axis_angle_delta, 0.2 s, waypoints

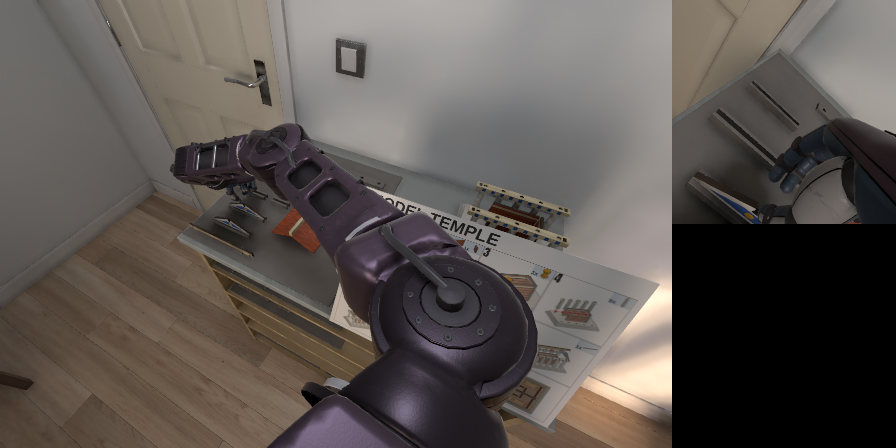R 602 -385 70, 0 -1 -100, 10 -99 0, 17, tips 13 24 105, 20 54 105, 5 54 105, -8 34 55, -18 33 50. Base. Head -56 50. Camera 94 -67 615, 36 -53 -77, -83 -56 0

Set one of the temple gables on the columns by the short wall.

position: -0.1 0.2 -1.2; rotation: -0.86 -0.51 -0.06 0.2; gripper: 1.7; thumb: 0.0 0.0 -0.1; index: 0.0 0.0 0.1; middle: 0.0 0.0 0.0; ring: 0.0 0.0 0.0; little: 0.0 0.0 0.0
base: 0.0 0.0 0.0
head: 0.2 0.0
